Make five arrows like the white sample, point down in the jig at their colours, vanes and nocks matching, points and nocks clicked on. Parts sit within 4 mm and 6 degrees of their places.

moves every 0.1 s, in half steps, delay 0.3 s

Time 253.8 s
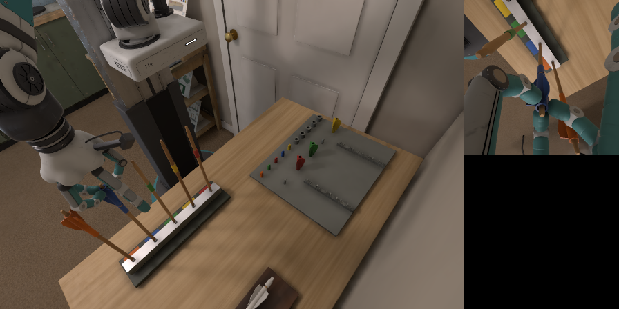C550 R421596311501600499431500427012t500486632i601468639m508512632r491511633l407470644e412486402

R551464521507500501500t500496500m502503500r498503500l487496492
R579488535511502502500l486496491
R599510545514502505500i504499496
R609526552516502506500i504499497l493498494
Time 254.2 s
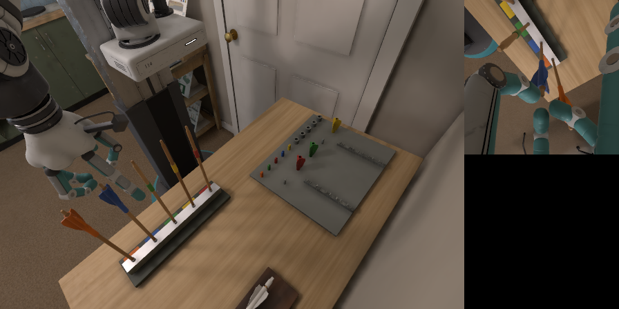C550 R425586313500600501431501427019t500482632i602467638m510514632r490514632l403468641e414483406

R611532556516504506500i504499497l495498495
R608536562514504505500i505498496
R604540563512502505500
R603544565510502506500i504499496
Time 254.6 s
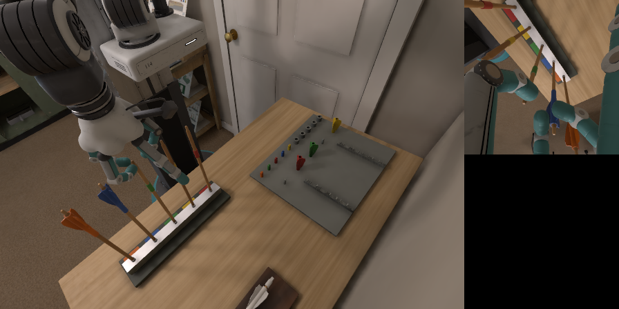C550 R446589323496599511430505429023t500480632i605466636m512516632r488516633l392465633e423486405

R601550563507502507500
R601554561505502507500i504499496
R598556561500502506500i504499496
R598556561499500504500i504499496
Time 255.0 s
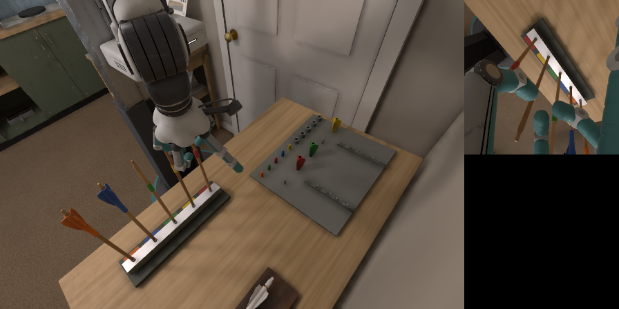C550 R469598336491598520428507431024t500480632i609465633m512516632r488516633l392465634e435490404

R596558561497498503500
R596558561494498500500
R596558561493498499500
R597556562493498496500
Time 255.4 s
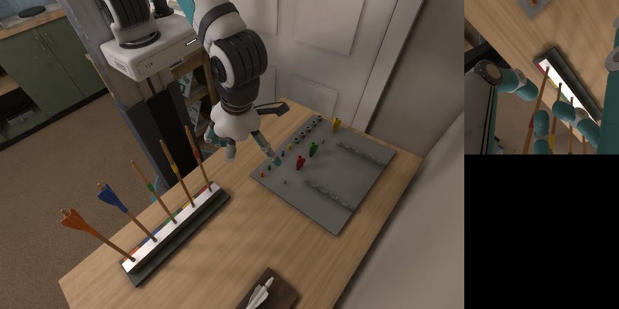C550 R491611349486597520427504431024t500480632i608465634m512516632r488516633l392465634e448496405

R594558562491498495500i504498497
R593556564490498494500
R595556565488498492500
R593556567488498489500i503499497
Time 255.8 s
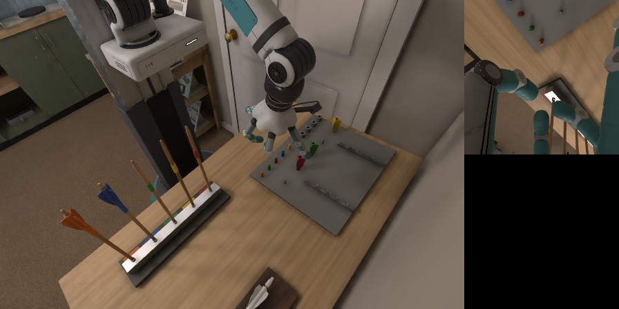C550 R513624363486598515428500430024t500480632i608465634m512516632r488516633l392465634e461504409

R590556567489498488500
R586554563491498486500
R577554558491498486500
R558552546492498488500
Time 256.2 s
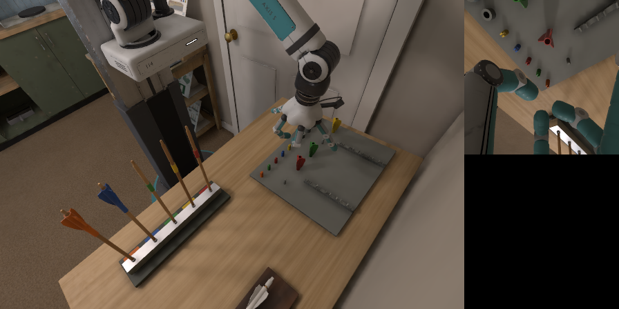C550 R534637377491599507430498429024t500480632i612464630m512516632r488516633l392465634e473512416

R536548532495500490500
R515536513
R502524504
R499510499
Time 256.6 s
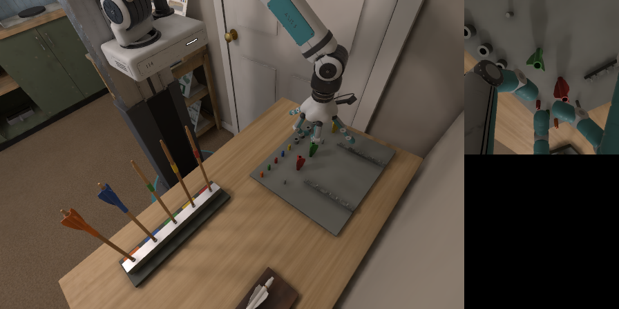C550 R549649388498600500430499428024t500480632i612463629m512516632r488516633l392465634e480520421

hold
hold
hold
hold
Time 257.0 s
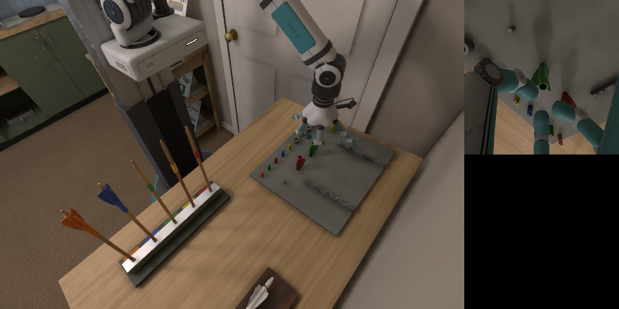C550 R551654389500600500430500429024t500480632i612463629m512516632r488516633l392465634e481523421

hold
R494496498
hold
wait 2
R499504499
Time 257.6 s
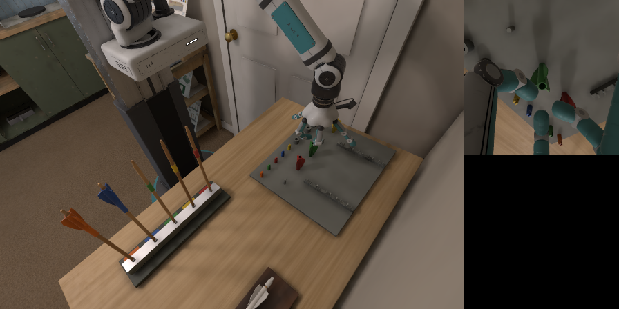C550 R550653389500600500430500429024t500480632i612463629m512516632r488516633l392465634e481522421

R499512499
R497524500
R497532500
R497534500
R497528500
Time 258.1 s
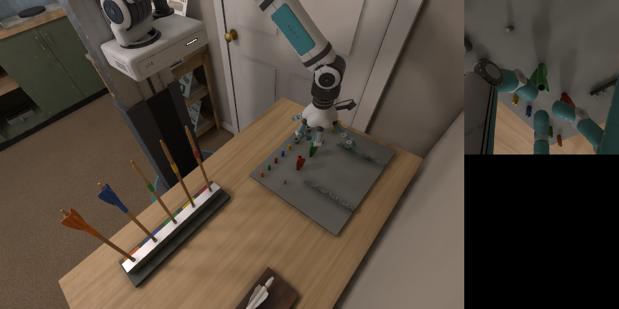C550 R550655389500600500430500429024t500480632i612463629m512516632r488516633l392465634e482524420

R497520500
R497510500t500501500m499499500r501499500l495499495
R497504500t500505500m497496500r503496500
hold
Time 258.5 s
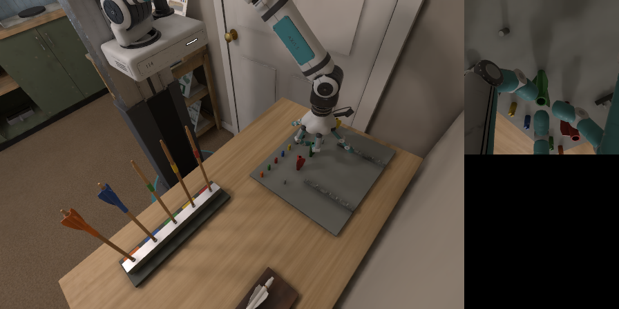C550 R550663389500600500430500429024t500480632i612463629m512516632r488516633l392465634e484529420

Rt500505500m497496500r503496500
R497498500t500505500m497496500r503496500
Rt500505500m497496500r503496500
Rt500503500m497496500r502498500
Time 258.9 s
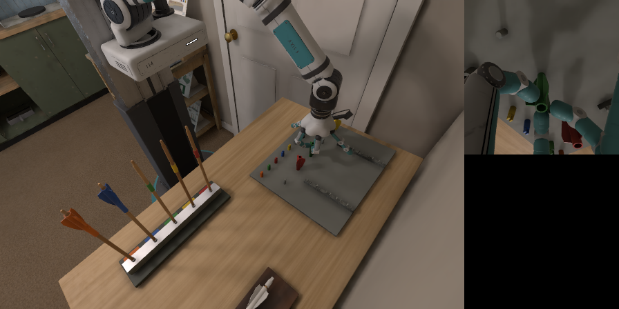C550 R550664389500600500430500429016t500485632i612463629m509513633r491513633l392465633e484530419

R497496500t500501498m499499498r501499498l496498496
R497490500t500503496i496502504m498497496r502497496l498499498
R497480500t500504496i494502505r503496496l502500502
R497460500i494502505l505502504
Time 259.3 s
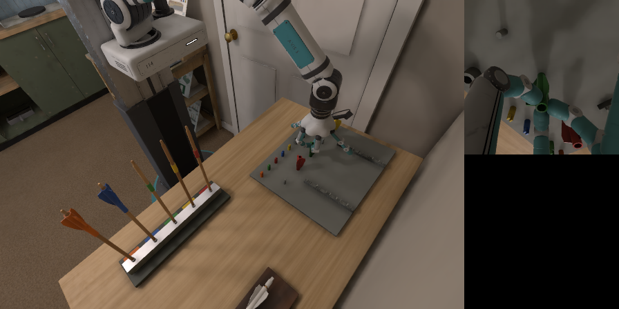C550 R550664389500600500430500429010t500488634i612463629m507511634r492511634l392465633e484530420

R496442499i494502505m498498498r503497498l506502504
R485424490501500501500i494502505l505502504
R469418478502500504500t500503498i494502505l506502504
R450418460505500507500i494502504l506502504
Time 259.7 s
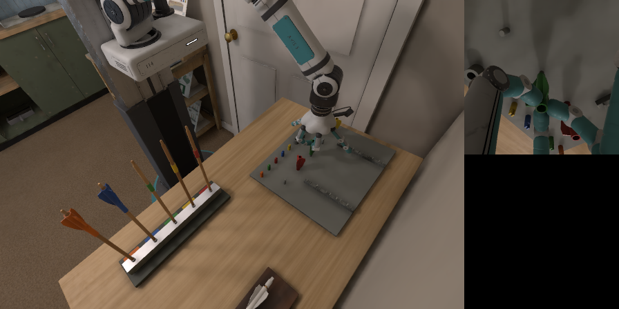C550 R550658389500600500430500429009t500488632i607465634m508510632r492510632l395466636e482524420

R430422449508500509500i495502504l503501502
R414428440510500509500l503501501
R407432436510500509500i497501502l502501501
R403432435510502509500i502499499
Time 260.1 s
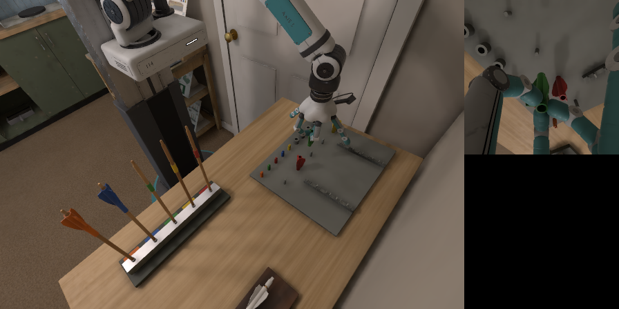C550 R542641383497600502430499428009t500488632i600468639m508510632r492510633l402468641e474512418

R404432436510502506500l504501502
R403432438509502505500i502499499
R402432439507502504500
R400432441506502502500i501500499l501500500
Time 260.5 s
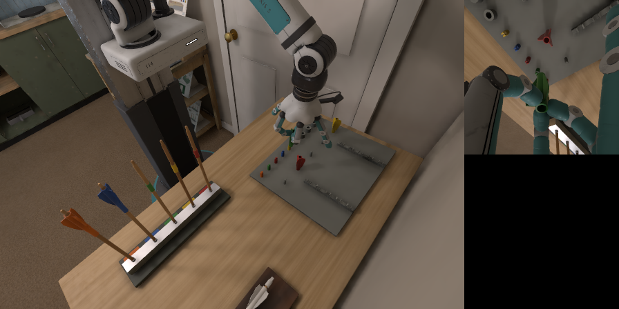C550 R523627369491599510430501429009t500488632i599468641m508510632r492510633l404469642e462502412

R400432444506500500500
R400430444504500498500
R400430444503502497500
R400430444498502496500
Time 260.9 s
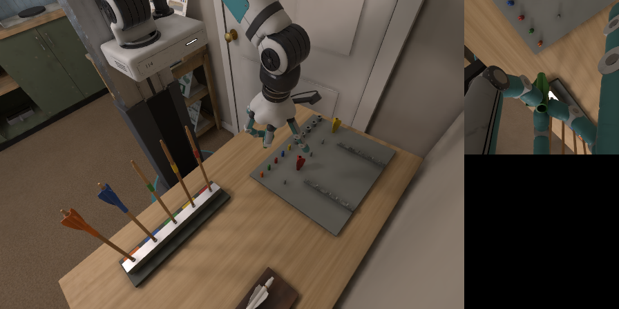C550 R502612356490598515429504430009t500488632i599468641m508510632r492510633l408470643e448493409

R401432446497500495500
R399430448496500496500
R398430449494500495500
R397434451491500495500
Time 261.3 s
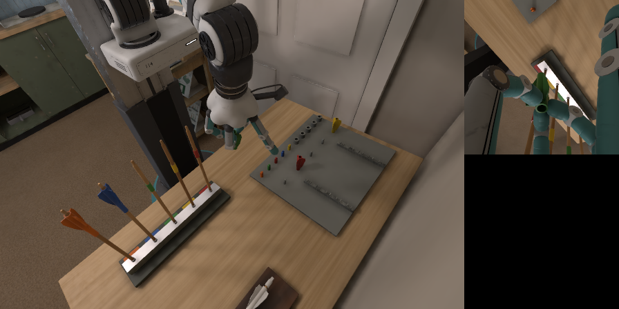C550 R481597344494599516428507431009t500488632i597469642m508510632r492510633l407470643e435486410

R395436455488500495500
R393438458487498497500
R392440465489498498500
R401452473490498499500
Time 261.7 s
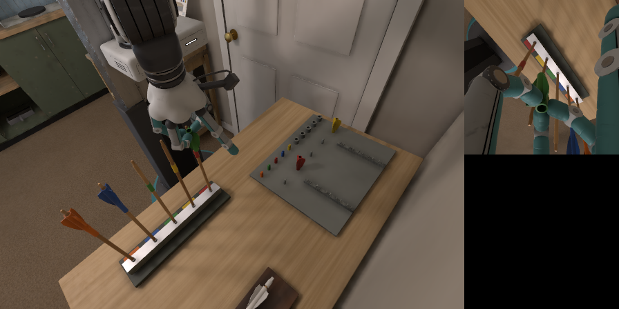C550 R459583333499599510429506430009t500488632i597469642m508510632r492510633l407470643e423480414

R417466482492498500500
R444482491493498502500
R469494496
R486498501
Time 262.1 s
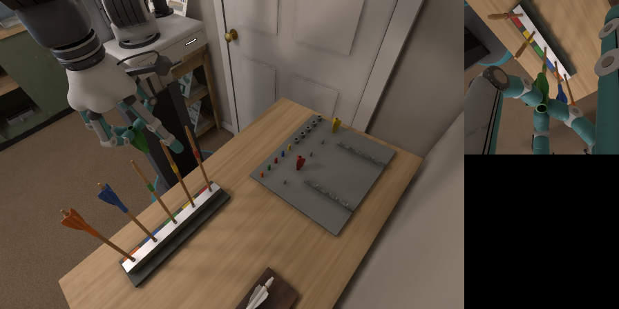C550 R438572325501600502430502429009t500488632i597469642m508510632r492510633l407470643e415476418

hold
R499498501
hold
hold
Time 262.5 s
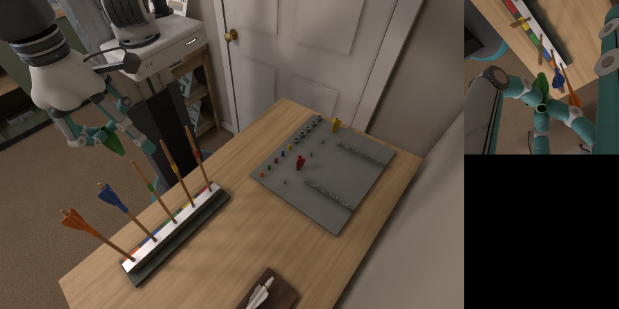C550 R431570324500600500430500428009t500488632i597469642m508510632r492510633l407470643e414476419

hold
R499500504
R500500506
hold
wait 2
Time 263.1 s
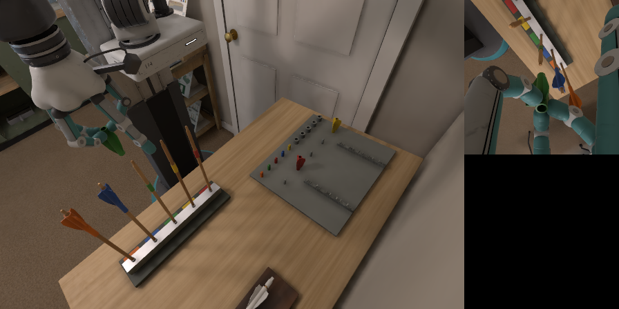C550 R432571324500600500430500428009t500488632i597469642m508510632r492510633l407470643e414476419

R502504504497500500500
R506510505497502500500
R507518507497502500500
R506524505
R504526504
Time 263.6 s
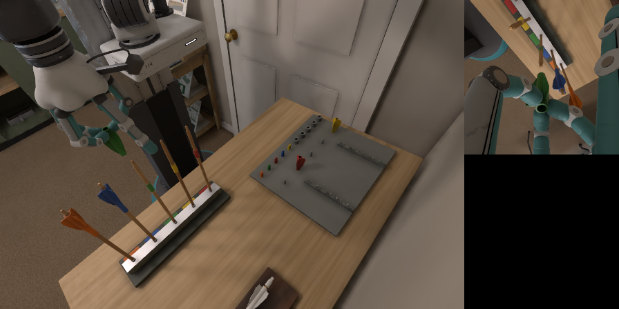C550 R433572325500600499430499429009t500488632i597469642m508510632r492510633l407470643e414476420

R500524503
R499526501
R497530500
R499540501
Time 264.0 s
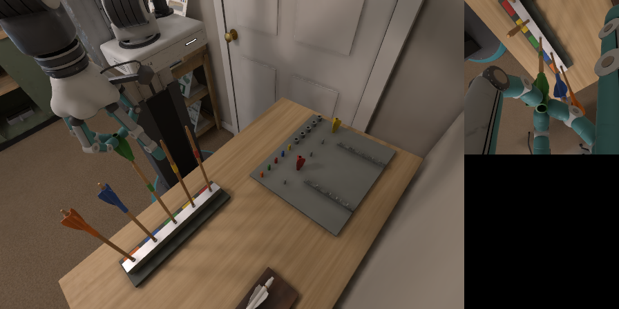C550 R434577325500600499430499429009t500488632i597469642m508510632r492510633l407470643e415476419

R499548501t500503499m497499499
R499552501
R497554503
R497546503
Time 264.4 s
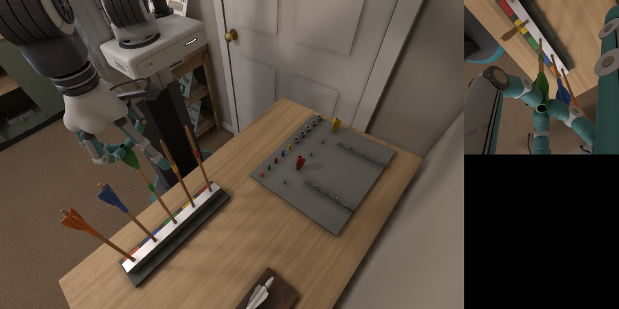C550 R434586325500600499430499429009t500488632i597469642m508510632r492510633l407470643e415478415

R499536501
R499524501
R497514503
hold
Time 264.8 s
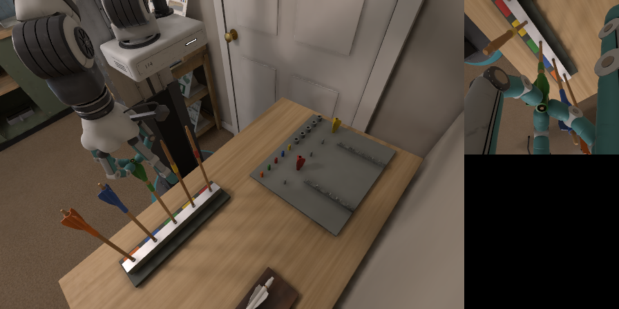C550 R434597325500600499430499429010t500488633i597469642m507511633r492510633l407470643e416480411

R499500501
hold
hold
R499496501t500502499i504499497m498498499r502498498
Rt500501499i501499499m499499499r501499499
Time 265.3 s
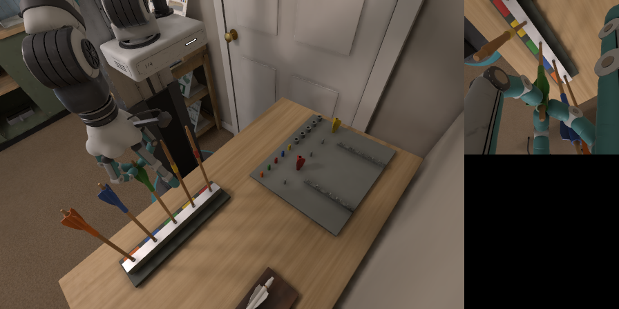C550 R434599325500600498430499429010t500488633i597469642m507511633r492510633l407470643e416481410

R500496503t500499500i501500500m500501500r500501500
R500494503
R499484501t500499500m501501500r499501500
R497472503497502500500t500499500m501501500
R499456504t500496500m502503500r498503500l499500499
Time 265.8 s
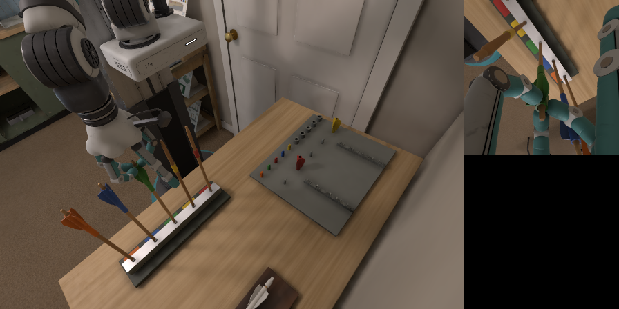C550 R434598325500600498430499429011t500487633i596469643m508512633r492511633l407470643e416481410

R506446505501500501500t500494500i506498496m503504500r497504500l493498496
R523450507504498501500i510496493l489496493
R543464514507498501500t500499500i511496491m501500500r500501500l485495490
R571488523509498502500t500499500i508497493m501501500r499501500l488496491
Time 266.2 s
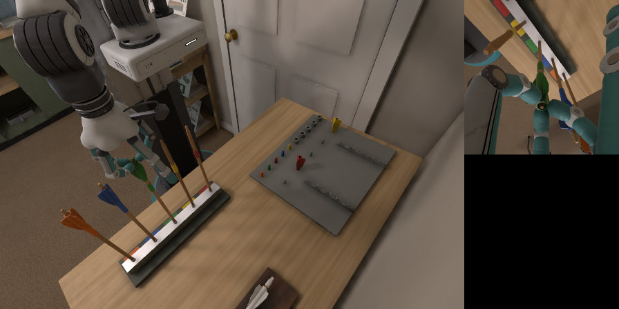C550 R434591325500600497429498430016t500484633i598469641m509513633r490513633l407470643e416478414

R593512531513498503500i507498494l491497493
R606528538514496505500i507498494
R607538545514496505500i506498494l497499498
R606542549513498506500i503499497l498499498
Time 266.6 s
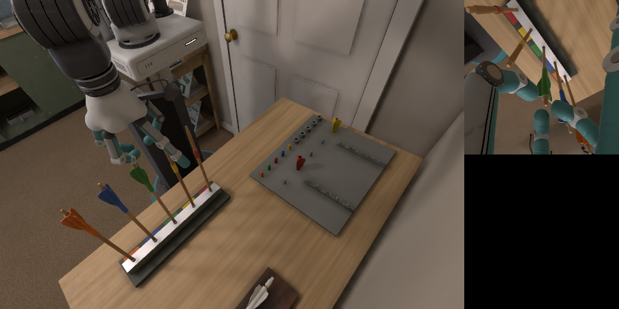C550 R446586329498600503430501428022t500481633i606466635m511515633r489515633l392465633e421479414

R602542553512498508500i502499498
R601544558512498508500
R601546558509500508500i503499497
R598548561507500507500l499500500
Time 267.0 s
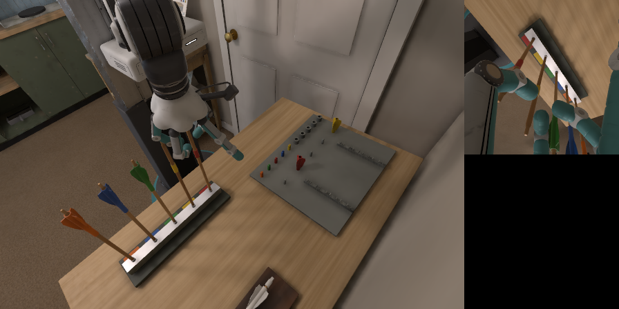C550 R469595339492599513432504427024t500480633i610464632m511516633r488516633l388463630e433485409

R597548562505500507500
R597546562503500505500
R596546564502498504500
R595546565499498504500
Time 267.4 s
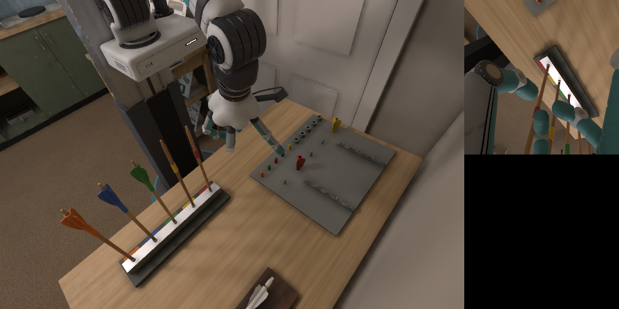C550 R491605352486597520432505427024t500480633i612464630m511516633r488516633l387463629e447493408

R595544565497500503500
R595544565496500502500
R593544567494500500500
R592544568493500496500
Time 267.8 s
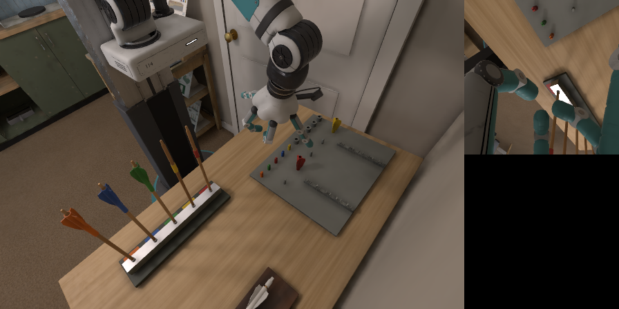C550 R512615366481596519432501427024t500480633i611464631m511516633r488516633l387463629e461502411

R591544570491500495500
R591544570491500495500
R591544570491500492500
R589542571491500489500
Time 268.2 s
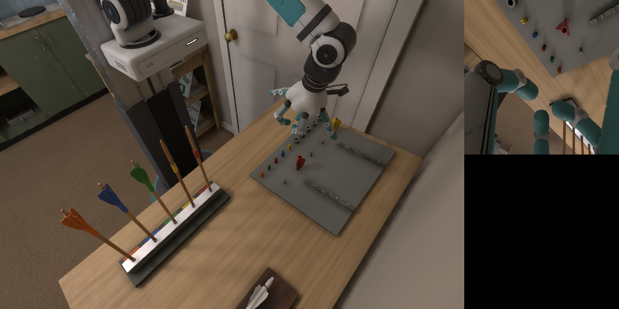C550 R533625380480597515432498427024t500480633i611464631m511516633r488516633l387463629e473511417

R588540573491502489500
R589540574491502486500
R587540574489502485500
R579542570491502484500
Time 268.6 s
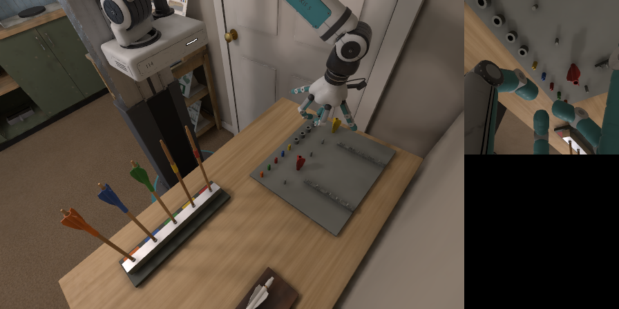C550 R553635396485599508432496427024t500480633i611464631m511516633r488516633l387463629e483522425

R569542564492502485500
R551542548495500488500
R532540531498500490500
R512532513
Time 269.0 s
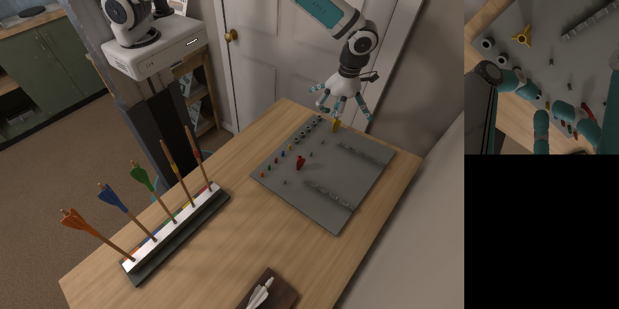C550 R572645411494600501430497428024t500480633i611464631m511516633r488516633l387463629e490533434

R502520504
R497508500
hold
hold
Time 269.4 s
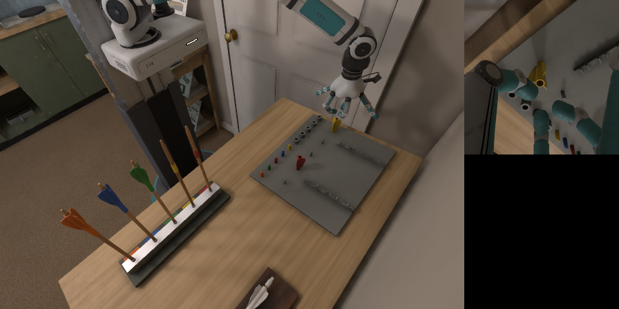C550 R579653417499600500430499429024t500480633i611464631m511516633r488516633l387463629e492540436

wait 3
R496498499
R496496496
hold
hold
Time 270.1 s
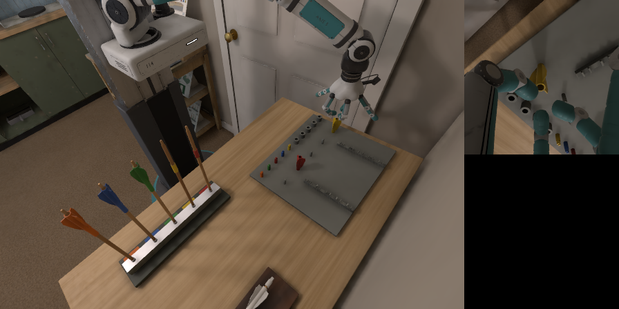C550 R579654417499600500430499429024t500480633i611464631m511516633r488516633l387463629e492540436

hold
R496504502499502499500
R496512504
R496522504500502500500
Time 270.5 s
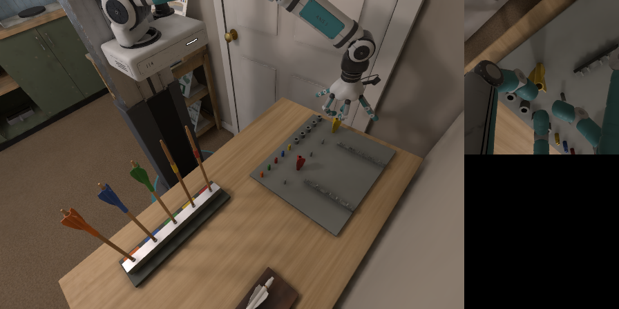C550 R579654417499600500430499429024t500480633i611464631m511516633r488516633l387463629e492540436

R497530503501502499500
R496532502
R496526502499502499500
R496516502
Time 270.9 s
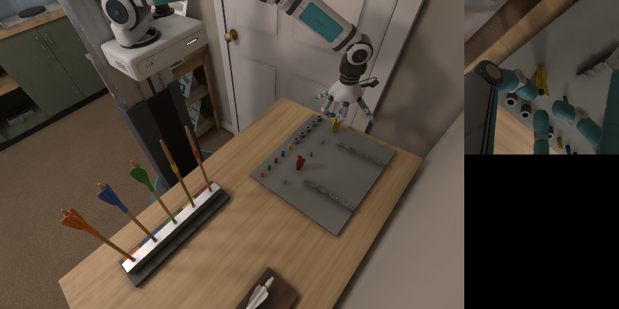C550 R578659417500600500429500430024t500480633i611464631m511516633r488516633l387463629e493543436

R497508500t500502500m499498500r502498500
R497504500t500506500m497495500r504496500
R496502499
Rt500505499m497495499r504495499
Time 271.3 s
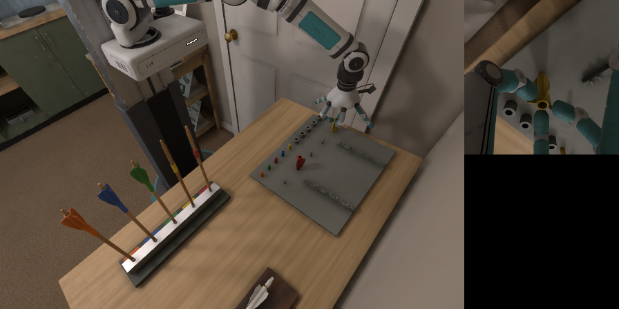C550 R578663418500600499428500430023t500481633i611464631m511516633r488516633l387463629e493546436

Rt500506499m496495499r503495499
Rr503495500
Rt500501499m499499499r501499499
R497496500t500502497i500500499m498498497r502498497l502501502
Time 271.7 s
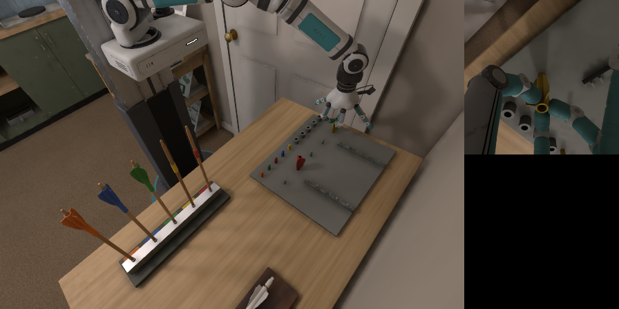C550 R578664418500600499428500430011t500487633i611464631m508511633r492511633l387463629e493546436

R497490500t500504495i496501503m497496495r503497495l506502505
R499480501t500504496i494502505m498497496
R499462501t500504497i494502505m497497497r503497497l506502505
R496446499t500504498i497501503m497497498l506502505
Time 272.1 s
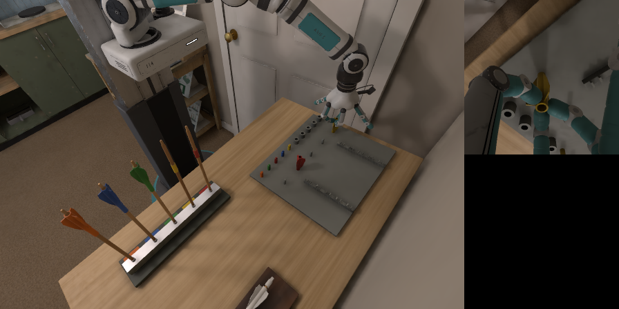C550 R578663418500600499428500430009t500487632i608465633m508510633r493510633l389464631e493546436

R487430491501500501500r502497498l506502505
R475424480504500504500l506502504
R455424463506500508500i499500501l506502504
R439430448506498511500t500503498i498501501r503498498l505502503
